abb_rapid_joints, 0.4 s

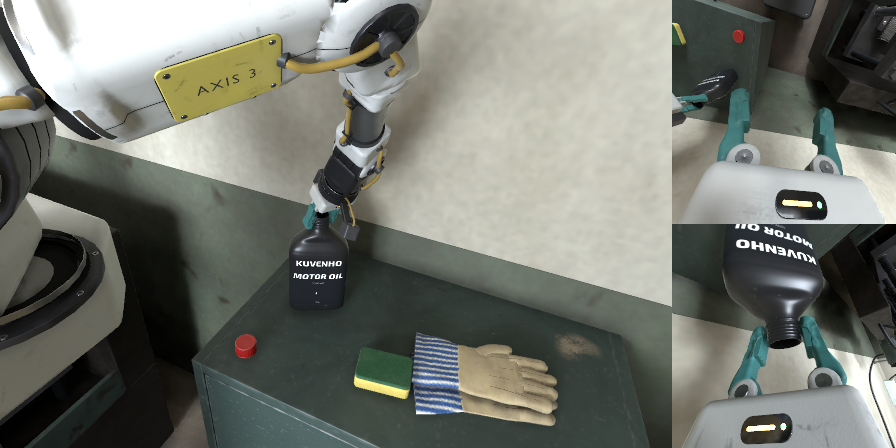R joints 47 66 42 93 -18 26 -70, 535 -209 215, 26 42 -87, -85 53 0, 33. L joints -29 3 1 123 0 53 30, 341 16 420, 0 0 -100, 0 100 0, 72. Torso joints 955. Camera -36 -468 592, 79 31 -53, 40 -91 6
T_ROB_R: MoveAbsJ [47.0,66.0,41.8,93.0,-17.6,26.3,-70.2], vmax, fine, tool0;
T_ROB_R: g_MoveTo 33.2;
T_ROB_L: MoveAbsJ [-28.9,3.1,1.2,123.5,-0.1,53.5,30.1], vmax, fine, tool0;
T_ROB_L: g_MoveTo 72.0;
Set_torso [955.4];

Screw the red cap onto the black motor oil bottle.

T_ROB_R: MoveAbsJ [47.0,65.9,41.7,93.2,-17.6,26.2,-70.2], vmax, fine, tool0;
T_ROB_R: g_MoveTo 64.9;
T_ROB_L: MoveAbsJ [-28.9,3.2,1.2,123.3,-0.1,53.5,30.1], vmax, fine, tool0;
